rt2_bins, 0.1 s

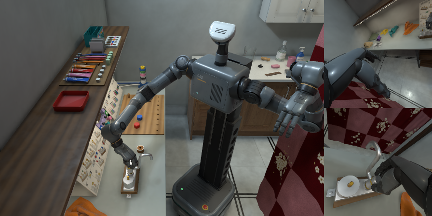R 614 -142 126, 0 0 -100, -13 99 0, 27, tips 17 24 124, 25 67 124, 6 68 125, -13 40 66. L 266 441 545, 0 0 -100, -100 0 0, 96, tips 17 13 122, 29 -106 123, 6 -107 125, -18 -107 121. Base. Camera 1124 593 1158, -58 -56 -60, -69 72 0

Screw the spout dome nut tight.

0 129 128 128 129 128 132 223 128 127 127 128 129 128 128 129 127 128 128 128 128 128 128 128 128 128 0 128 128 128 128 128 128 128 128 128 128 128 128 128 128 128
